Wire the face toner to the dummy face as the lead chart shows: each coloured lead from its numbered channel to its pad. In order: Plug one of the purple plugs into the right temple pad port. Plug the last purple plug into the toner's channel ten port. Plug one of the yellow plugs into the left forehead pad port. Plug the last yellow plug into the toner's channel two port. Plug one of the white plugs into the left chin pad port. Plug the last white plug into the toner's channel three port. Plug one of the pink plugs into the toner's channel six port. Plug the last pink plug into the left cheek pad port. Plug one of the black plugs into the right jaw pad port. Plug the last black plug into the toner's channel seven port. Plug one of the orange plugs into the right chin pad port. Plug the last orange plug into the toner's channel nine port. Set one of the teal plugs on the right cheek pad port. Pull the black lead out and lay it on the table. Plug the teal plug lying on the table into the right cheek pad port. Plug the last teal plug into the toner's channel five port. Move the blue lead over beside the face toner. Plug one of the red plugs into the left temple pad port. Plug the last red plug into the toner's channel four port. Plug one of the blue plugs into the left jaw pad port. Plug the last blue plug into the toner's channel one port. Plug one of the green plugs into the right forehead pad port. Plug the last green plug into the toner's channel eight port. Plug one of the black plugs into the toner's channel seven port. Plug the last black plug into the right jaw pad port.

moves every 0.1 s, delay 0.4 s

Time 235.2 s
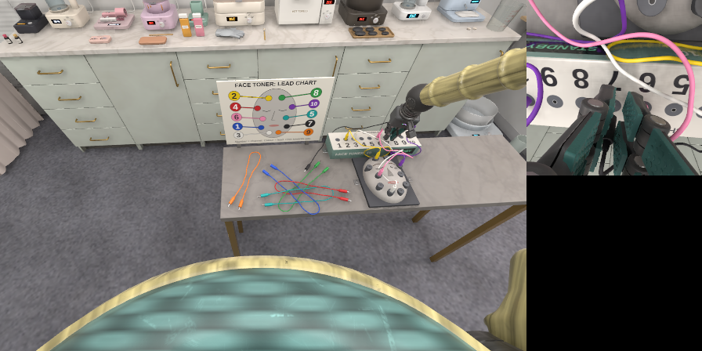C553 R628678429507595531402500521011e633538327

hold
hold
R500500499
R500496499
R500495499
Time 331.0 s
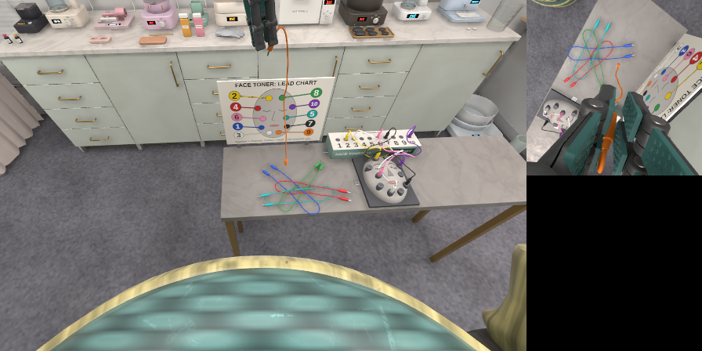C553 R500567390516599505466500594011e585484318

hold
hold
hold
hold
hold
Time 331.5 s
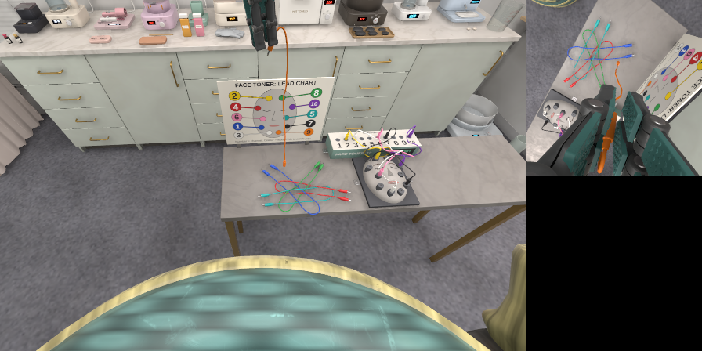C553 R500567390516599505466500594011e585484318

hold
R507508506e501501501
R516518513500500499500
R525527516501498498500
R532533515502497497500
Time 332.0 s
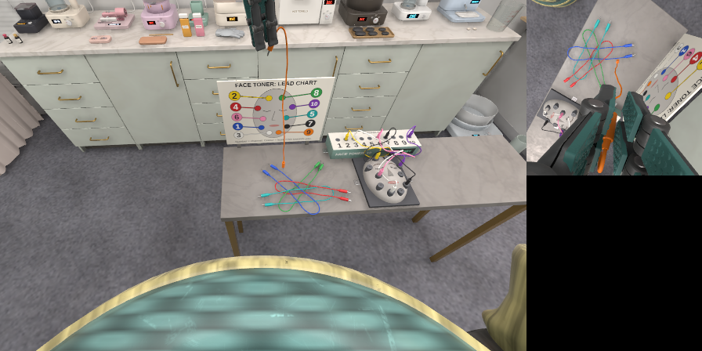C553 R500567390516599505466500594011e585484318

R536533506503495495500
R538531496504494491500
R536529488506493488500
R532526486508493485500
R530524487508494484500
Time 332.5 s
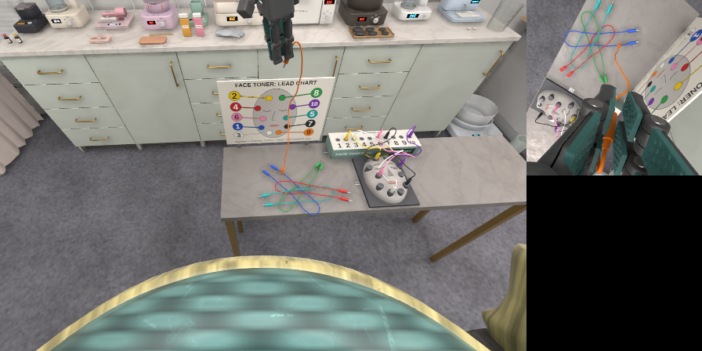C553 R512580396519598507463500593011e589488320

R529523488508494484500
R529522489509494485500
R529521490509494485500
R530522490510494485500
R531523491510494485500
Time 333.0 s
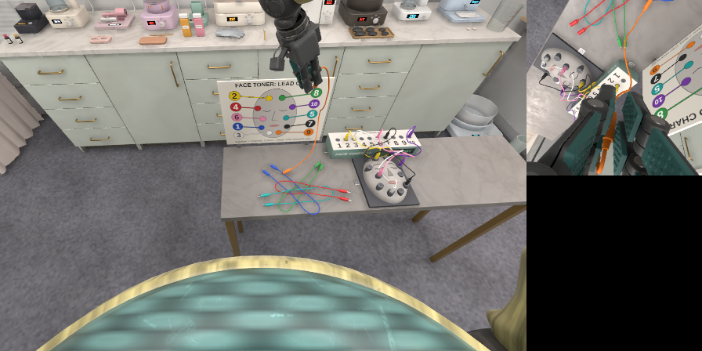C553 R533597390543587524451500587011e591484316

R534525491510493486500
R538526490510493487500
R542526489508492490500
R543526489505492494500
R544527489502492498500
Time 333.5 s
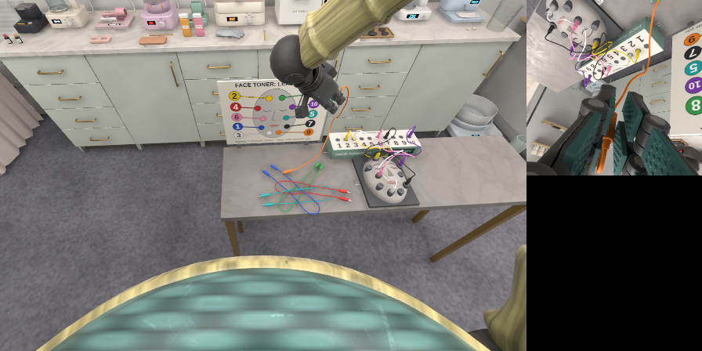C553 R548608385559569542442500581011e584482316

R544527488498491502500
R543526487494491506500
R543524486491492508500e565510473
R542524486488492510500e565510466
R542524487487491510500
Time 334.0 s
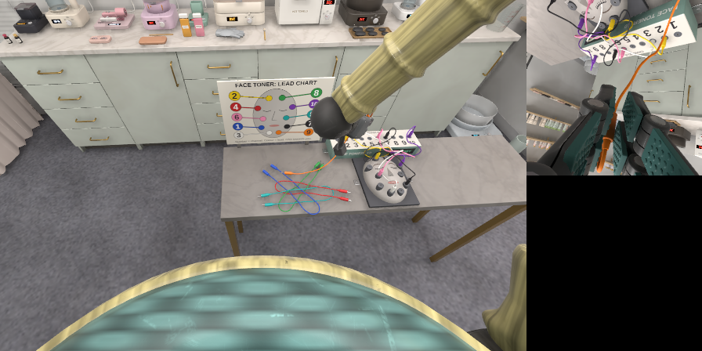C553 R573625379557558558429500570011e593487317

R541524487488491509500
R542525486489492508500
R542527486491493506500e536513475
R541529487494493503500e535519481
R539532488498495501500e535526486
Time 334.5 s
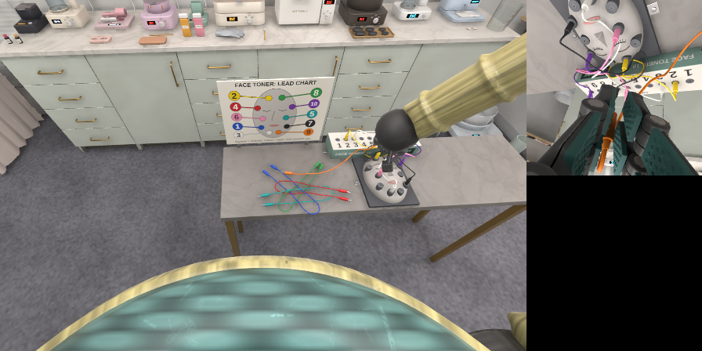C553 R596638371536578551418500557011e624492300

R535534489500496500500e535532488
R524535492e531536495
R513533495e524536502
R505528498e516530507
R501521499e510523507
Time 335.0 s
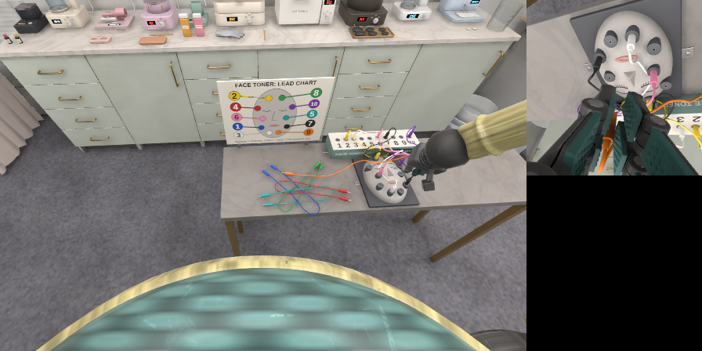C553 R617654365526584547412500548011e640500291

R499511499e506513504
R499503499
R498499500
hold
hold
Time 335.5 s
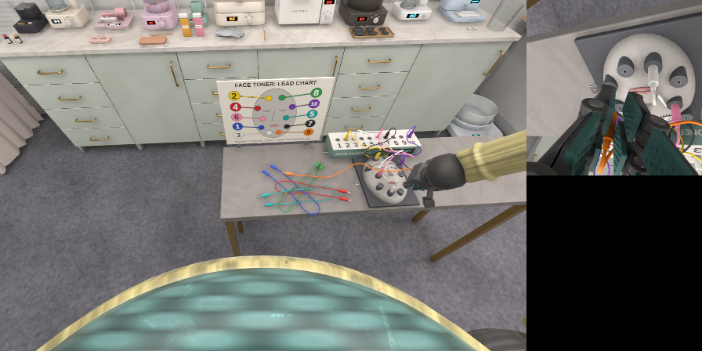C553 R622670362525584548412500547011e652518292

hold
R500499500500499500500
R500499501
hold
hold
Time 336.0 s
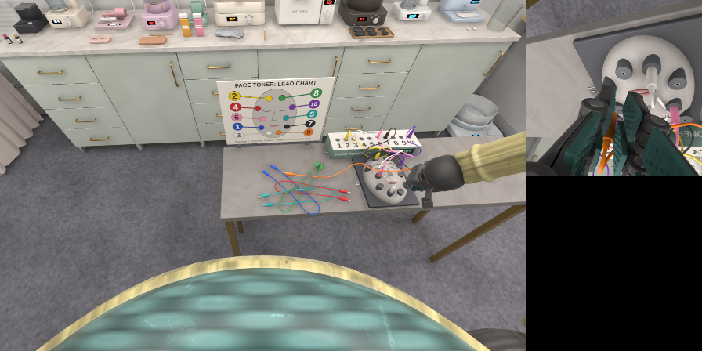C553 R622670363525584548412500547011e652518292

hold
R498504500
R497510501
R497516502
R498520501
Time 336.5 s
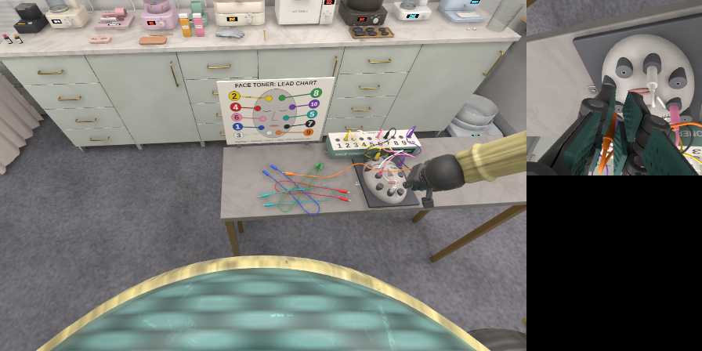C553 R622669363525584548411500546011e652518292

R499519500e507521505
R500515499
R499511499
R498509500
R499508500
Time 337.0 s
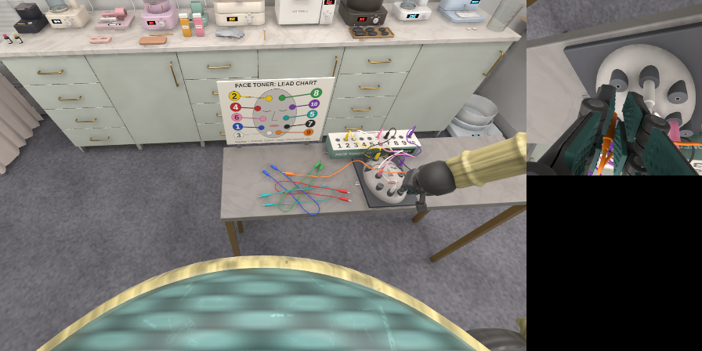C553 R621678364525584548411500546011e654526296

R500508499
hold
hold
R500502499
hold
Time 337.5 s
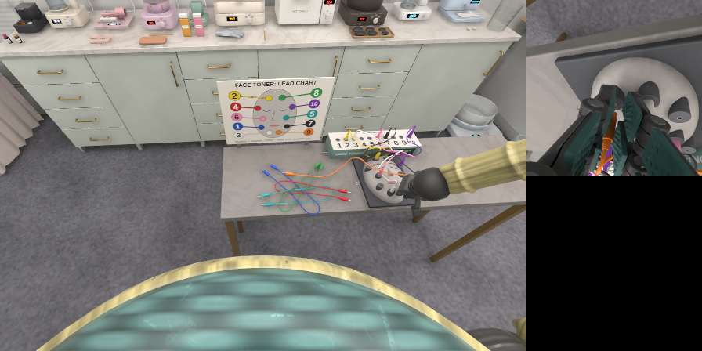C553 R621683364525584548411500546011e655532298

hold
R500505499
R500509499
R500510499
R500510499
R500509500
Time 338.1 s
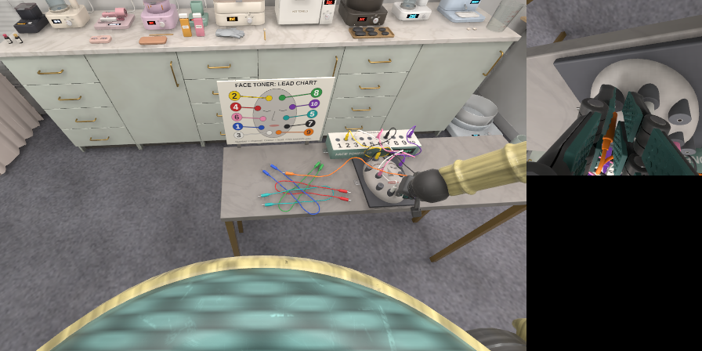C553 R621684364525584549411500546011e656533298

hold
R500502500
R500499501
R500498501
hold
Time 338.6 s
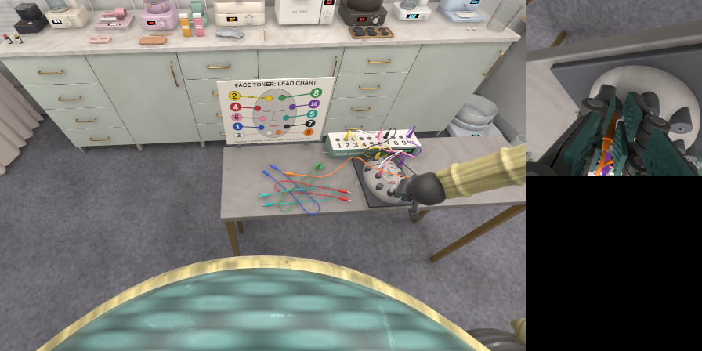C553 R621686364526583549411500546011e656535299

hold
R500501501
R500503501e503506499
hold
R500504500500500500510
R500504500499500500509
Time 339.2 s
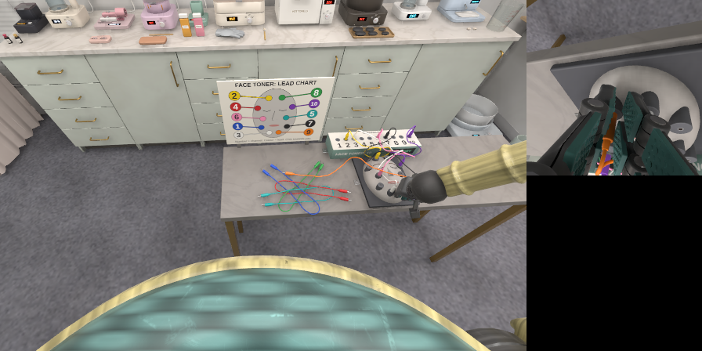C553 R621686363525584548411500546011e655533300

hold
hold
R499497500
R498484497
R496470495501500501524
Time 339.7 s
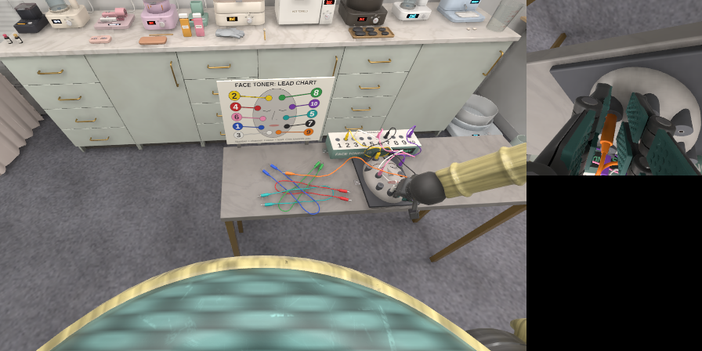C553 R621687364525584548411500546020e655535299

R489459496502501503500e501470477
R482456499503501506500
R474462504502502511500
R469471508501504516500
R468480510499505517500
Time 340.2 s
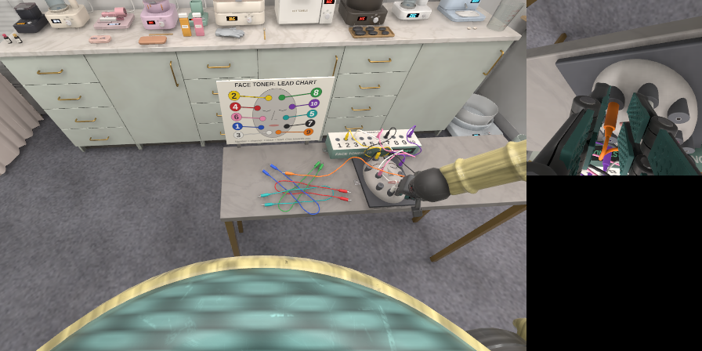C553 R620680362525584548411499546025e655529296

R469487510498505518500e500496495
R470492510497505518500
R471496510497506518500
R471499510496506518500
R472500510495505517500
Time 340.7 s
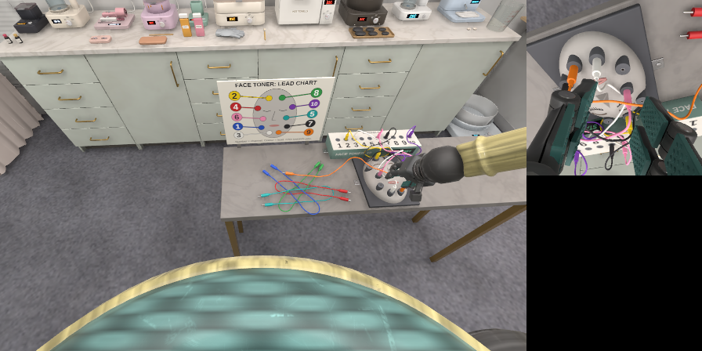C553 R607662365508586550416479551044e655517286

R473501511494505517500
R472502510493506517500
R473503510493506517500
R475504509493506516500
R476505510492506516500
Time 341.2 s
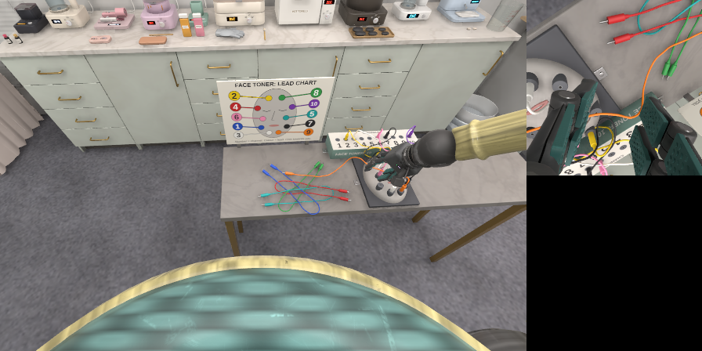C553 R591660370485588544433458561044e652516290

R476506510491506516500
R476507510491506515500e448489542
R476507510491506515500
R478508509491506515500
R479509509490506514500
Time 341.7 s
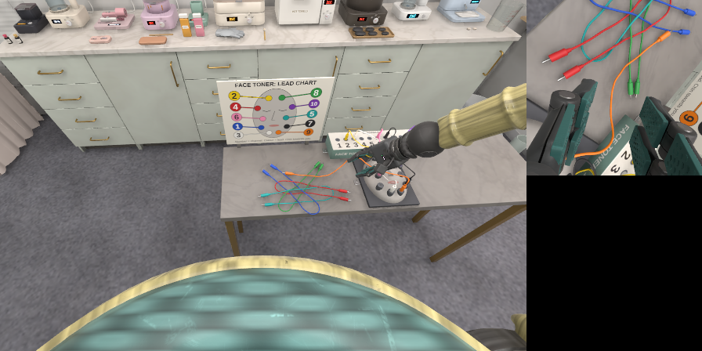C553 R577662376462585536455449574044e637510305

R480509510489506514500
R479509511489506514500
R479510510490505514500
R480510509490505514500
R481511509489505514500e490525519
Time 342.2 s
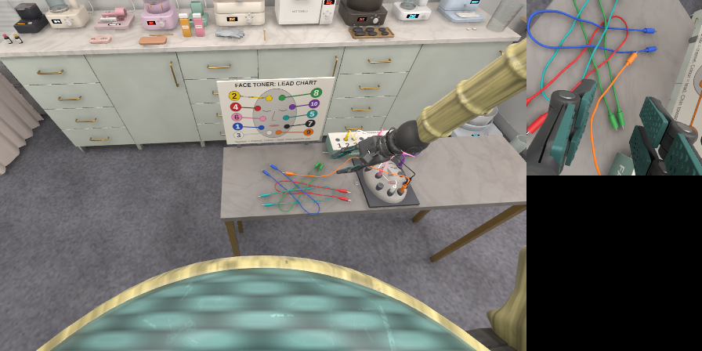C553 R564666382441577526481456588044e612511328

R481512510488505513500
R479513510488505513500
R478515511488504514500
R473520512489503513500
R468524513490502512500
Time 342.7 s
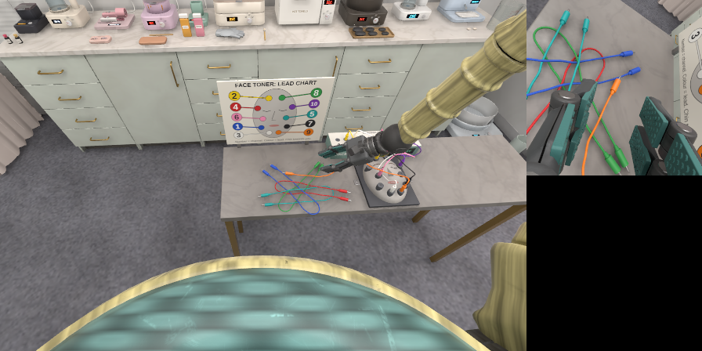C553 R553672388425563517499473596044e606524339

R472523511493502510500
R480518507496503509500e499535510
R490510503498506510500e510530503
R498506501499507510500
R499508501500506507500
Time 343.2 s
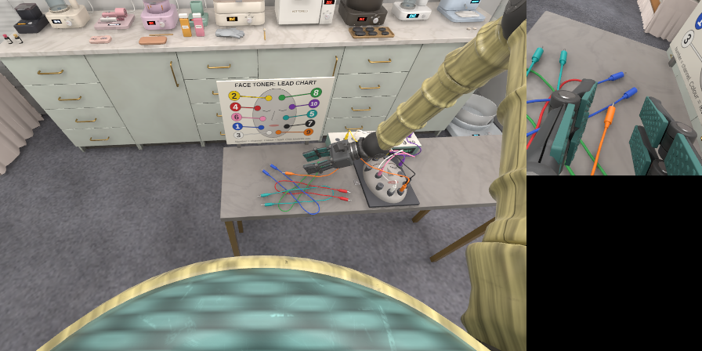C553 R540681394413548510508493599044e602541347

R496511501500503503500
R495508500500501501500
hold
R501500499
hold
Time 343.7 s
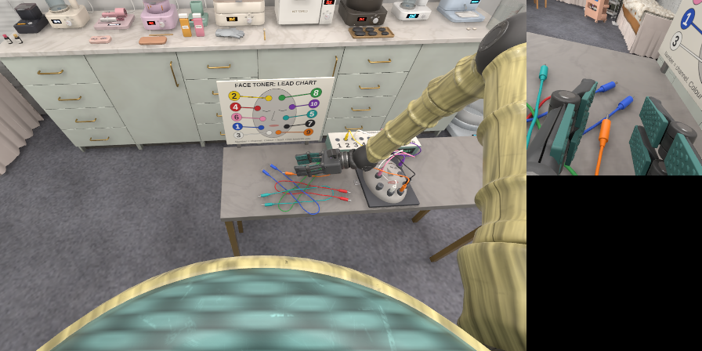C553 R535688397407534516517500599044e606556349

hold
hold
R498499500
R498499500
hold
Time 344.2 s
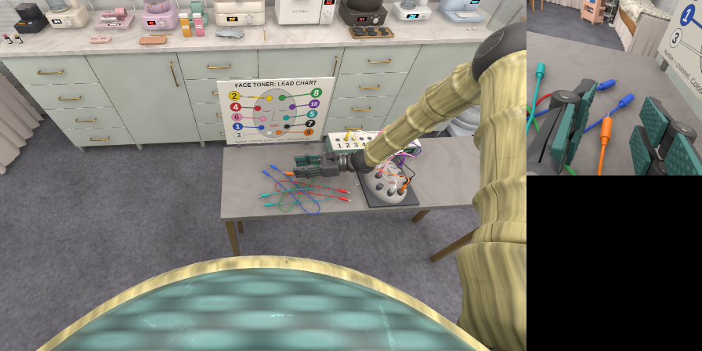C553 R534690397407533517518500598044e607559349

hold
R493508501500500500477
R487515502500499500500
R488515502
R493511501
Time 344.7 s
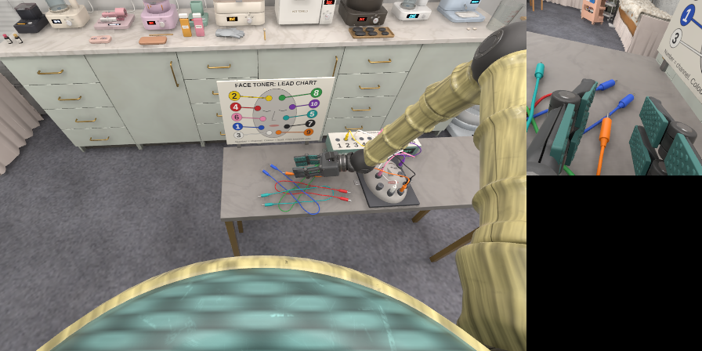C553 R534690397407533517518500598044e606559349

R497506500
R499502500
hold
R499500500500500500490
hold
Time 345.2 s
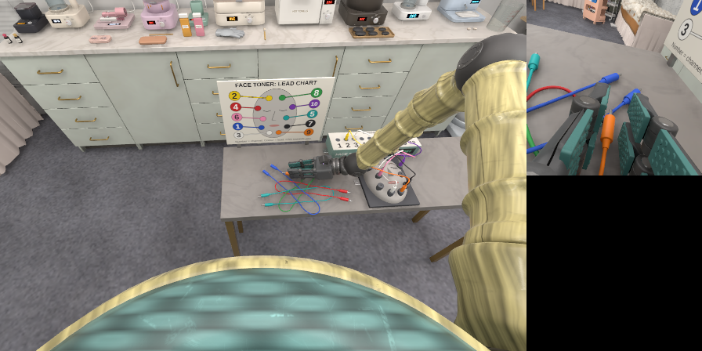C553 R529697398407533516517500599021e603565352

hold
hold
hold
R499503500
R500506500
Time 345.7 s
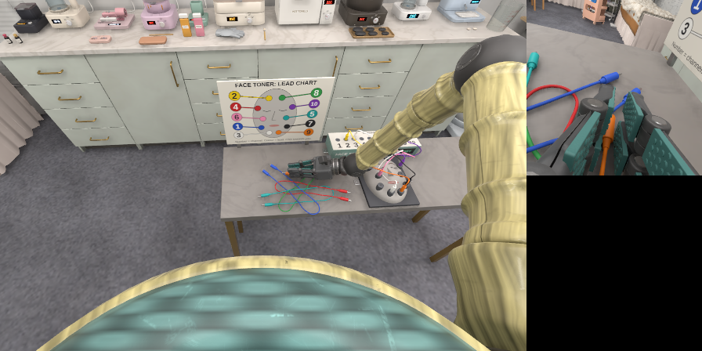C553 R529697398407533516517500599012e603566352

R500505499
R500504499500500499494
R500504499499500499494
R500504499499500499494
hold
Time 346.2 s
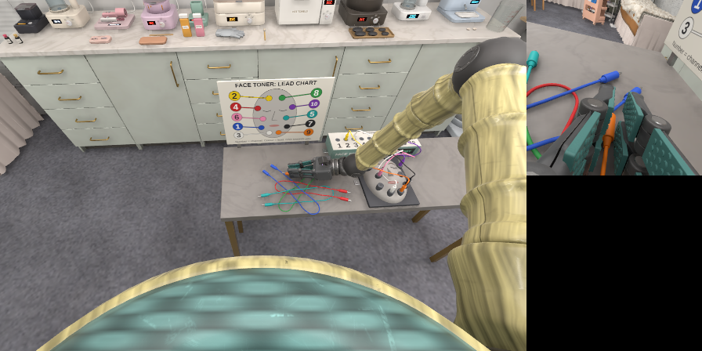C553 R529697398407532516517500599012e604567352

hold
hold
hold
hold
R503491499e500489499
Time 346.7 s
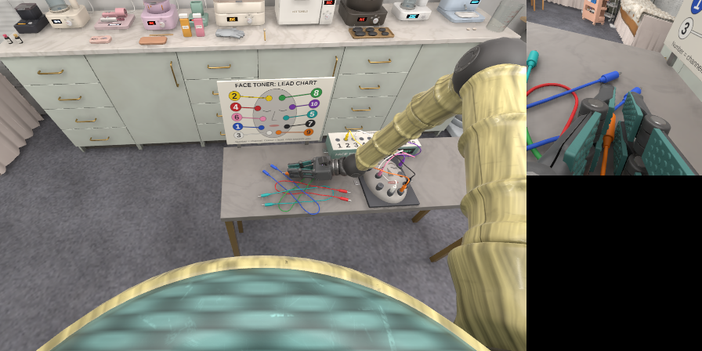C553 R529697398407532516517500599011e604567352

R507476499e503474496
R510459501500503500500e512463490
R514451501500507500500e521457483
R517451503500512500500e528457477
R519455505500516500500e532461473
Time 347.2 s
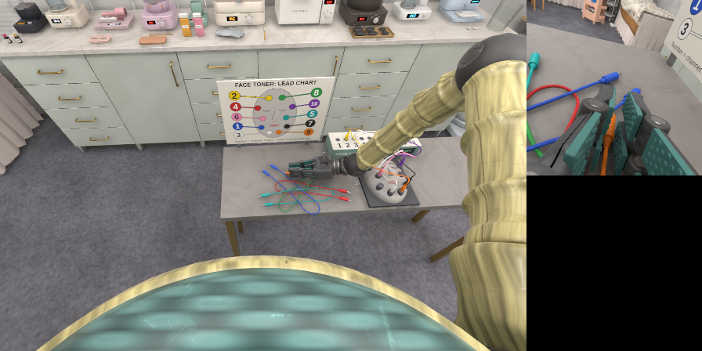C553 R531693397407533516517500598011e604561350

R522459506500518500500e535468470
R524462507500518500500e536473468
R526464507500518500500e534476467
R528467508500519500500e531479467
R531470509500519500500e528480468
